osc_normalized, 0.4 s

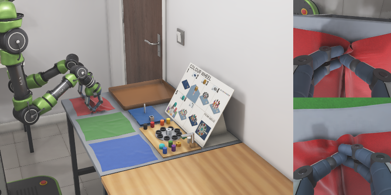R 462 -94 14, -2 1 -100, -100 1 2, 0, tips 0 -1 140, 12 3 143, -12 6 144. L 464 84 15, -2 0 -100, 100 -1 -2, 0, tips 0 5 142, 12 -6 144, -12 -7 145. Base. Camera 9 -2105 972, 33 86 -40, 93 -36 -2

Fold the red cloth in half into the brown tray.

[0.000, 0.004, 0.036, 0.000, 0.000, 0.000, 1.00, 0.000, 0.008, -0.002, 0.000, -0.008, -0.003, 0.000, -0.013, -0.004, 0.001, 0.003, 0.041, 0.000, 0.000, 0.000, 1.00, 0.000, 0.000, 0.000, 0.000, 0.000, 0.000, 0.000, 0.000, 0.000, 0.000, 0.000, 0.000]
